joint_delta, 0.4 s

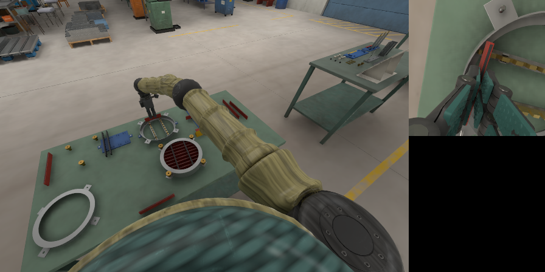R joints 90 -2 40 29 -44 -69 -72, 1015 -30 60, -2 -1 -100, -100 -8 2, 5. Torso joints 779. Base. Camera 121 -32 775, 60 -27 -76, -41 -91 0

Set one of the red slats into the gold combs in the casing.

R488495498483501500494495 B500500500
